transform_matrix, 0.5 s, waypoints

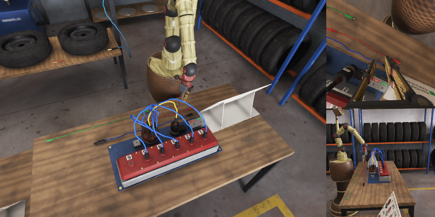R 398 -119 135, -9 -5 -99, -40 92 -1, 30. Base. Camera 1117 -653 1059, -58 31 -75, 46 89 1
matrix: -0.912 -0.400 -0.090 0.398 -0.398 0.916 -0.045 -0.119 0.101 -0.006 -0.995 0.135; gripper: 0.030
base: 0.000 0.000 0.000

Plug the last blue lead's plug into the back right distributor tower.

matrix: -0.547 -0.837 0.036 0.421 -0.835 0.548 0.047 -0.091 -0.059 -0.005 -0.998 0.112
